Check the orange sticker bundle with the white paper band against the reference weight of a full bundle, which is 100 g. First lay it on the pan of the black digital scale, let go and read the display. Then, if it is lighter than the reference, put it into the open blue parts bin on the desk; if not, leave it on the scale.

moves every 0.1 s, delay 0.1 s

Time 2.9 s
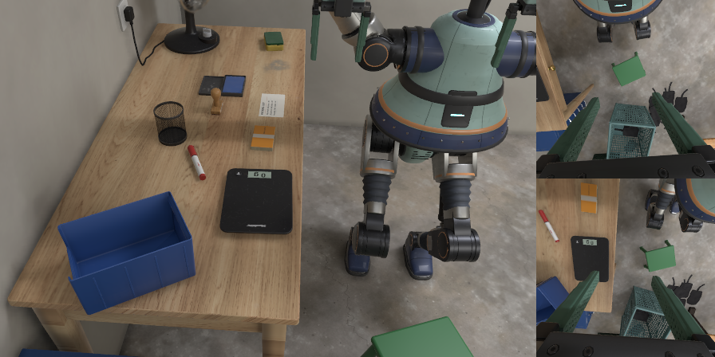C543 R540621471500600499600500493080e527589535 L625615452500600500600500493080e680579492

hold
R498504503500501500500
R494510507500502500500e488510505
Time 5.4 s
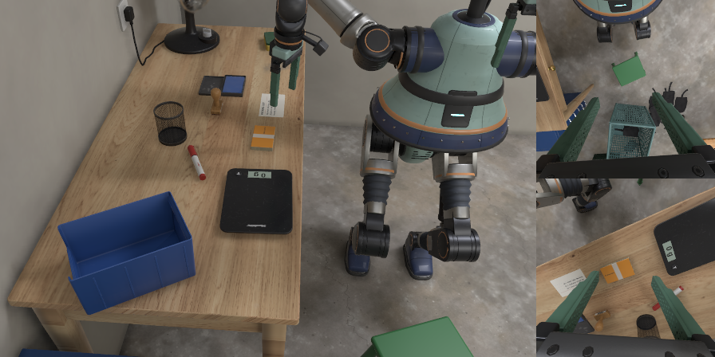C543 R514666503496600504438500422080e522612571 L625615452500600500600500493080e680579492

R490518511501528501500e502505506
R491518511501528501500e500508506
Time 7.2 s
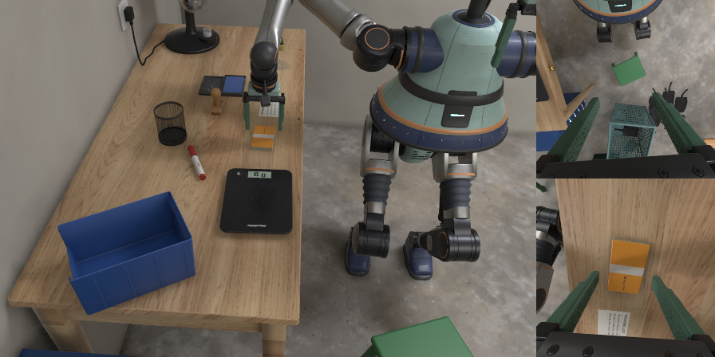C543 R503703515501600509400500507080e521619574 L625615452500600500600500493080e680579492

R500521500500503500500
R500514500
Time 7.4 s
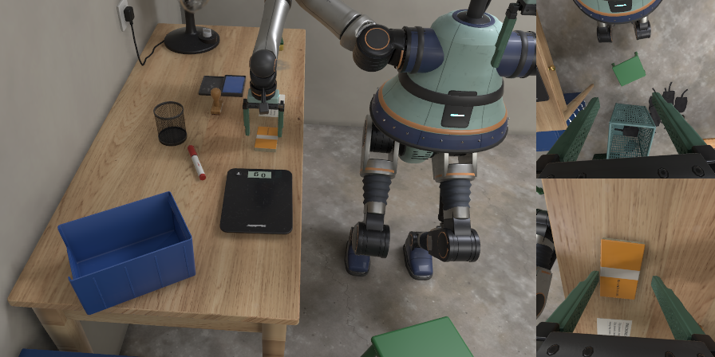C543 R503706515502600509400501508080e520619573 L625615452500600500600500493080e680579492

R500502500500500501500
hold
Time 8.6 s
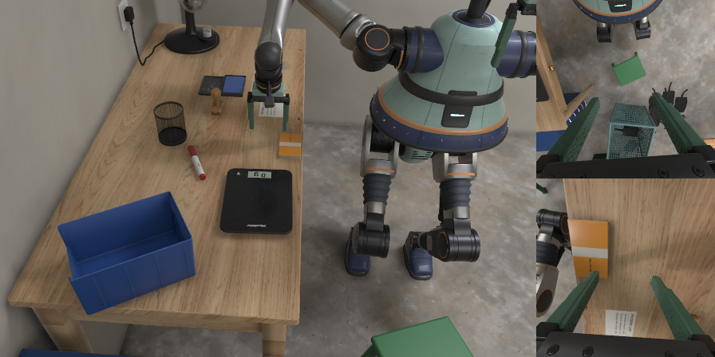C543 R509698512501599512400500507080e520617571 L625615452500600500600500493080e680579492

R533497485505499500500
R527499487503499499500
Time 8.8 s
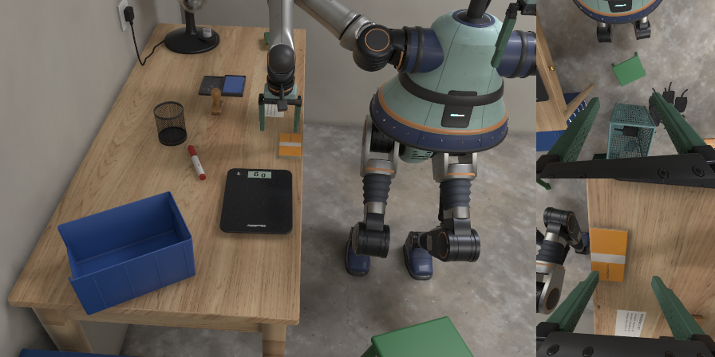C543 R517697508500599516400499506080e517617567 L625615452500600500600500493080e680579492

R519500491
R513501494
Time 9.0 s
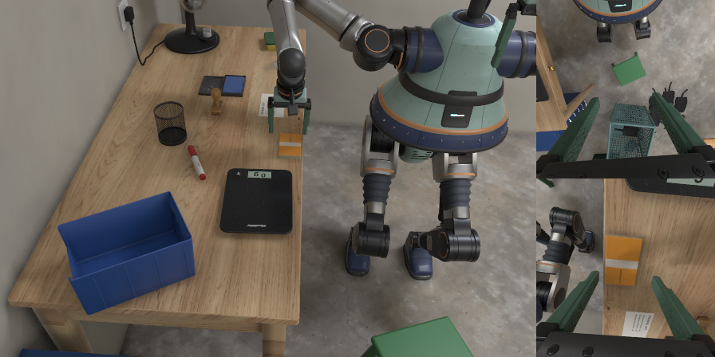C543 R521697506501599517400500505080e514618564 L625615452500600500600500493080e680579492

R506500497500500500500
hold
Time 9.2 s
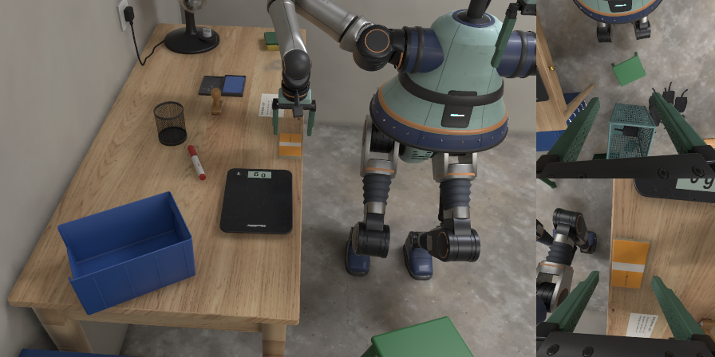C543 R523697505501598517400500505080e514618563 L625615452500600500600500493080e680579492

R500500500
hold
R499502500
R498509501
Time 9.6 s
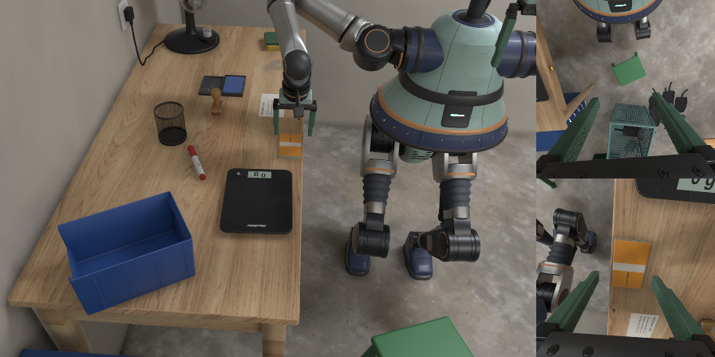C543 R523697505501599517400500505080e514618563 L625615452500600500600500493080e680579492

R498516502
R498519501500501500500
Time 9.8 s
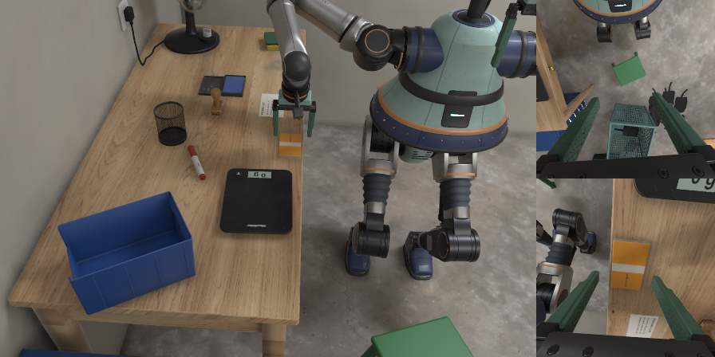C543 R522699505501599517400500505080e513619562 L625615452500600500600500493080e680579492

R498519502e496506495
R498515501
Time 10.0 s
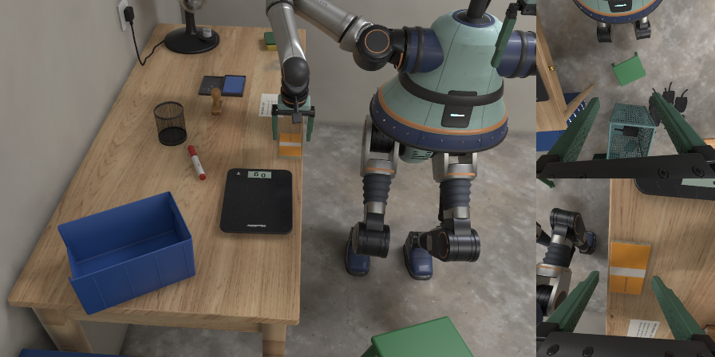C543 R522703506501598517400500506080e513619561 L625615452500600500600500493080e680579492

R499511500
R499509501
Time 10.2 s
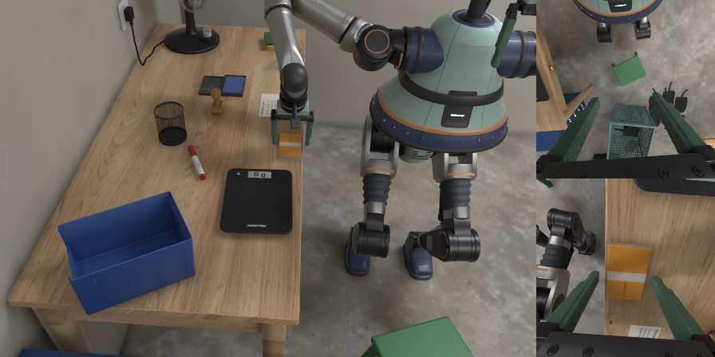C543 R521707506501598517400500506080e512620560 L625615452500600500600500493080e680579492

R499507500
R500504500
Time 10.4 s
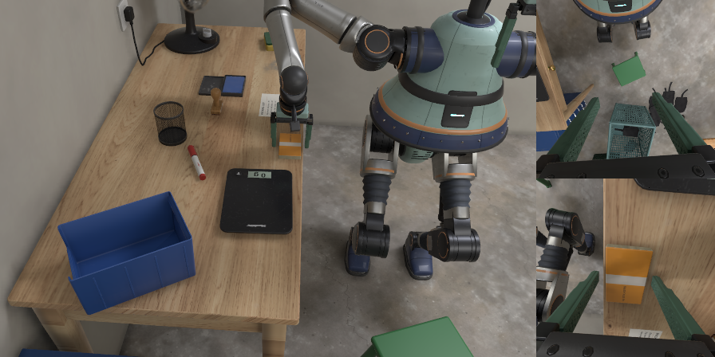C543 R521709506501598517400500506080e511621560 L625615452500600500600500493080e680579492

hold
hold
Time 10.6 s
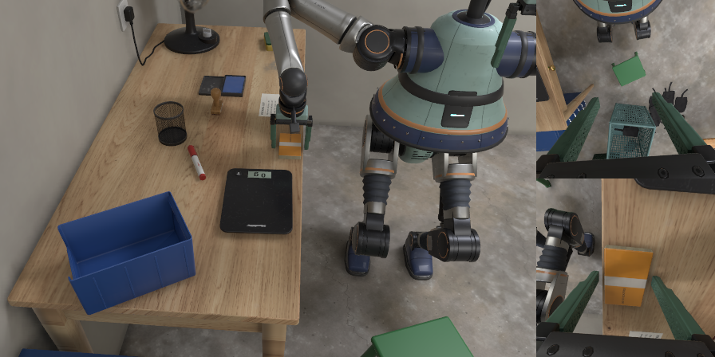C543 R521709506501598517400500506080e511621560 L625615452500600500600500493080e680579492

R500500500500500500472
hold
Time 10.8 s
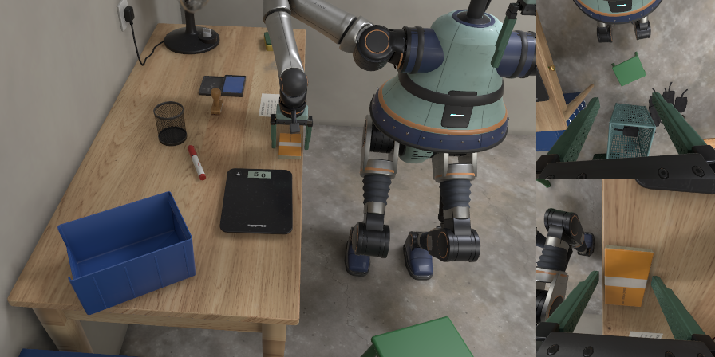C543 R521709506501598517400500506080e511621560 L625615452500600500600500493080e680579492

hold
hold
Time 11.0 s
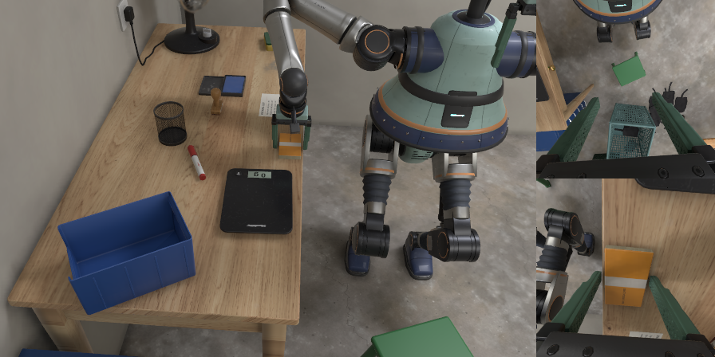C543 R521709506501598517400500506064e511621560 L625615452500600500600500493080e680579492

hold
hold
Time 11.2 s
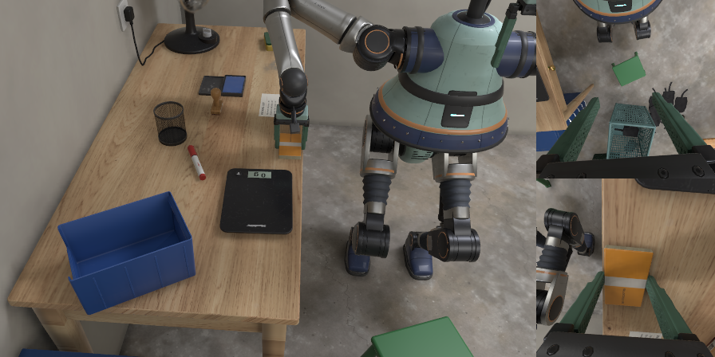C543 R521709506501598517400500506061e511621560 L625615452500600500600500493080e680579492

hold
R500495500
R500488500
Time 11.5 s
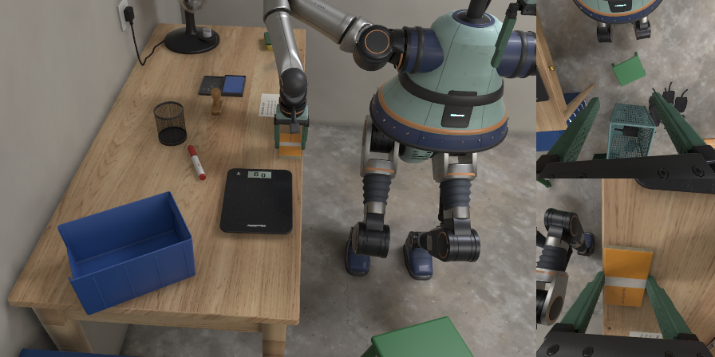C543 R521709506501598517400500506061e511620560 L625615452500600500600500493080e680579492

R498479495
R495472487500501500500
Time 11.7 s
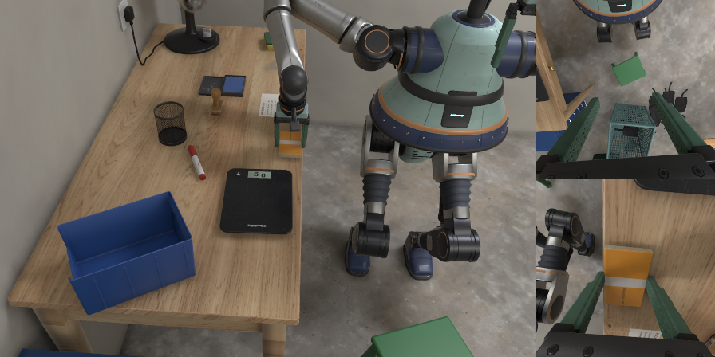C543 R521706506501598517400500506061e512620561 L625615452500600500600500493080e680579492

R491473474501504500500
R486479460501507500500
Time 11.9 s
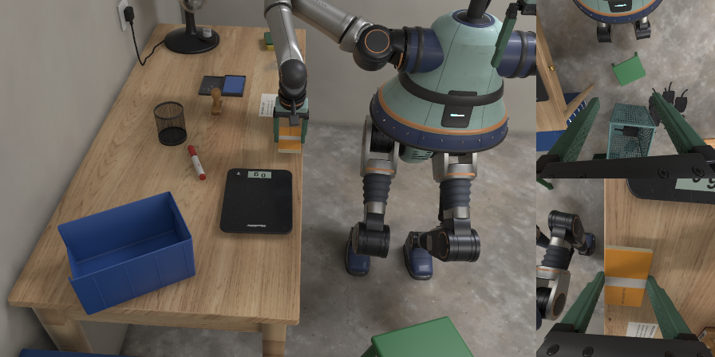C543 R519699502501599517400500508061e510621558 L625615452500600500600500493080e680579492

R483486453500509500500
R482491450500510500500
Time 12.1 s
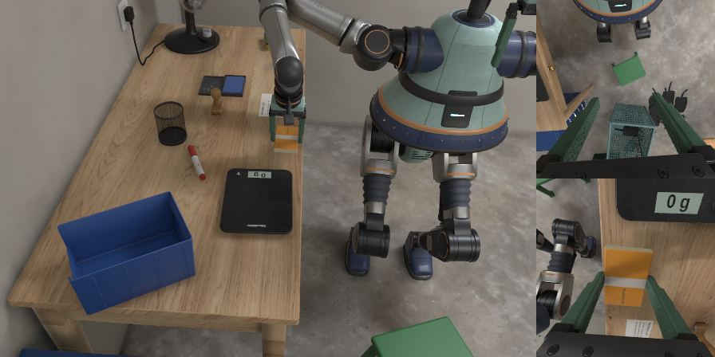C543 R516695492503598518401500514061e505627549 L625615452500600500600500493080e680579492

R482495448500510500500
R481498447499509501500
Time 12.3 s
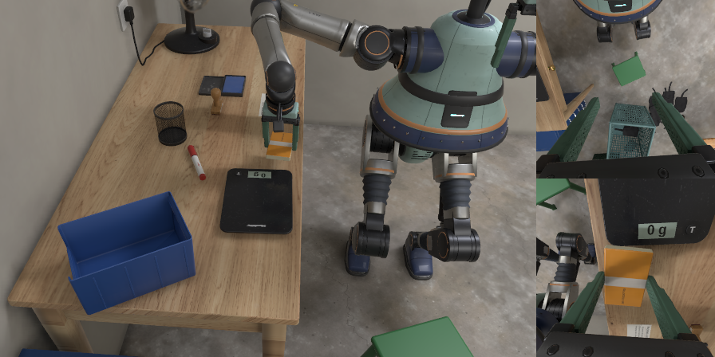C543 R512693481504598518402501521061e501636539 L625615452500600500600500493080e680579492

R482500451499509501500
R485502457500508501500e503540452
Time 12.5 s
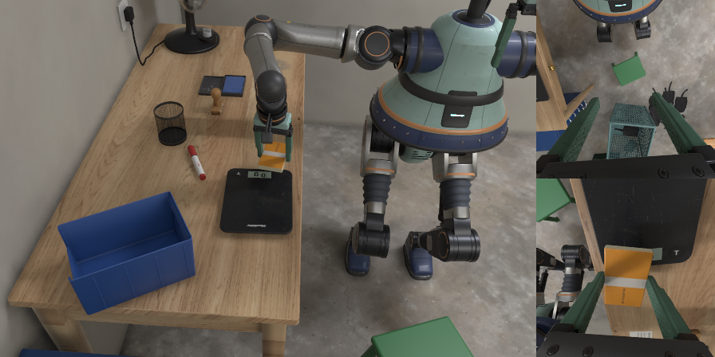C543 R507693470506598517404501528061e500648528 L625615452500600500600500493080e680579492

R486503460500507501500e507521457
R486505460499505502500e509510460
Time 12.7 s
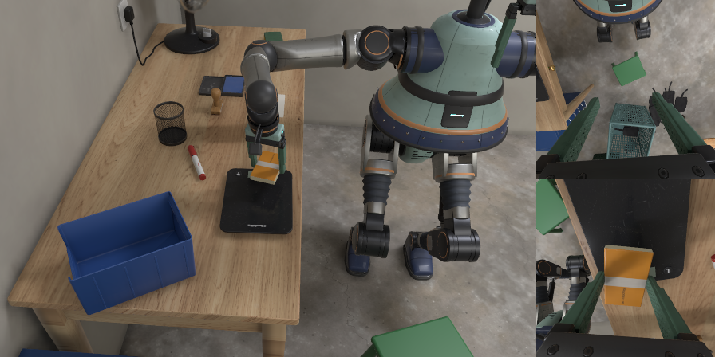C543 R504693461508598517406502534061e502653518 L625615452500600500600500493080e680579492

R487510463499503502500e510506464
R490513474e507502476
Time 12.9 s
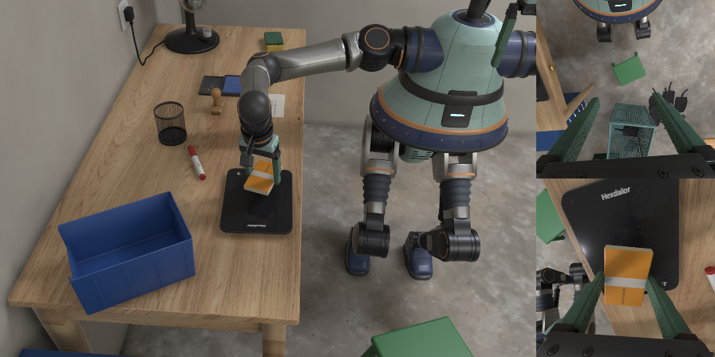C543 R501695453508598517407501538061e504655509 L625615452500600500600500493080e680579492

R494512486e503499489
R497507495e500498498
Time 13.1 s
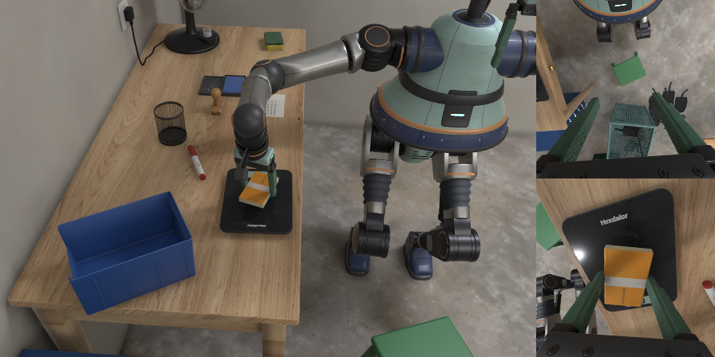C543 R499698448508598517408501538061e505655507 L625615452500600500600500493080e680579492

Re499497500
R499500500
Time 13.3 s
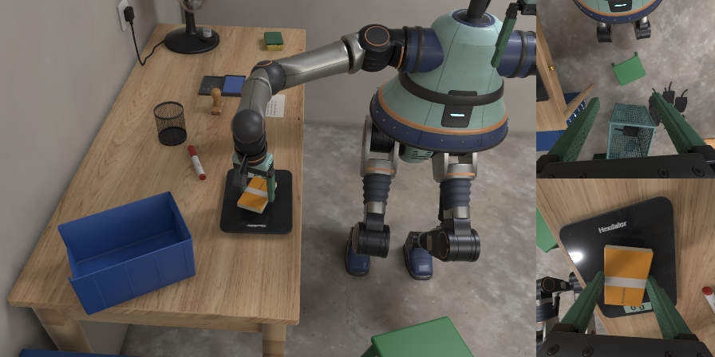C543 R499699447507598516408501538061e504655507 L625615452500600500600500493080e680579492

hold
R500501500
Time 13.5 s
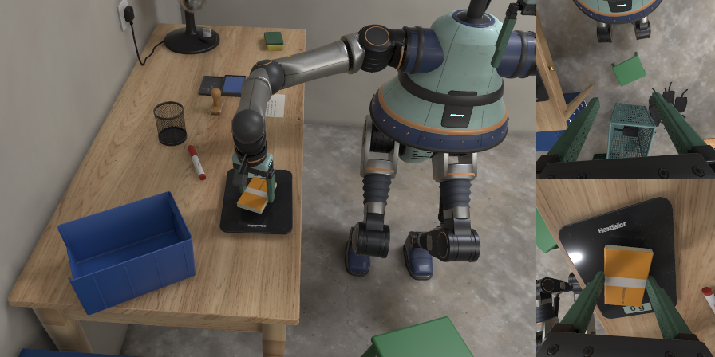C543 R499699447507599516408501538061e504655507 L625615452500600500600500493080e680579492

R500507500
R500512500501500501500
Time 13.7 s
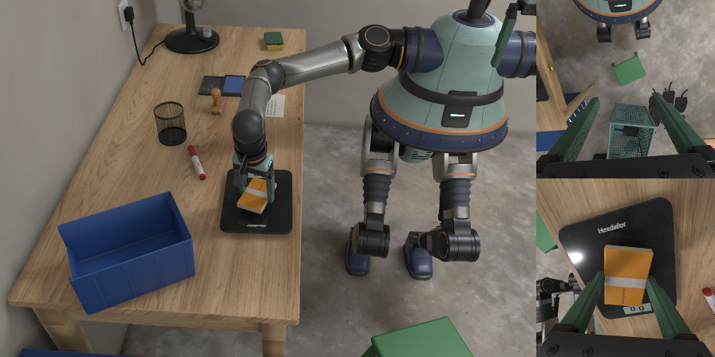C543 R499700447507599516408500538061e504655507 L625615452500600500600500493080e680579492

R500513500
R500511500500500500500
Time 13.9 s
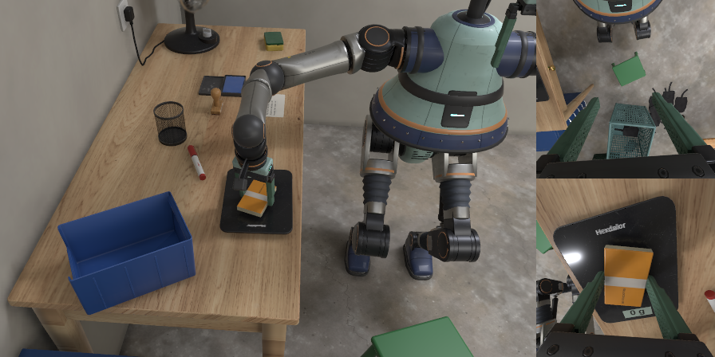C543 R499703447506598517408499538061e505656507 L625615452500600500600500493080e680579492

hold
hold
